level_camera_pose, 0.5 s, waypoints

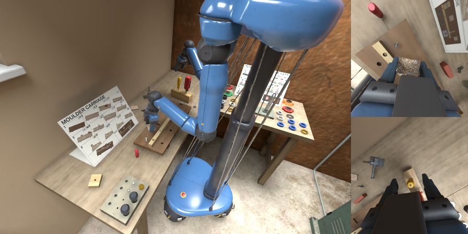R 72 551 1332, -25 93 28, 74 0 67, 66. L -106 697 758, -15 99 6, -42 -12 90, 59. Base. Camera 814, 5 63 78, 100 -8 0
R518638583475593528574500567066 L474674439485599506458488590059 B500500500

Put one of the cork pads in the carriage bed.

L478682461470595512532498595049
